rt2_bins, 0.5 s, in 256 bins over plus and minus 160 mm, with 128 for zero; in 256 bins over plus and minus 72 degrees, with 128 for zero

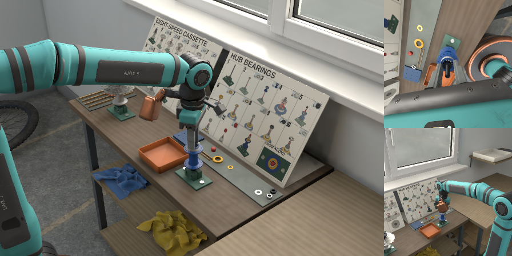R 562 -35 137, 0 0 -100, -79 -62 -1, 26. Camera -57 -912 873, 48 69 -54, 82 -58 0

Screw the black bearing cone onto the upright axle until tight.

0 128 128 128 128 128 161 194
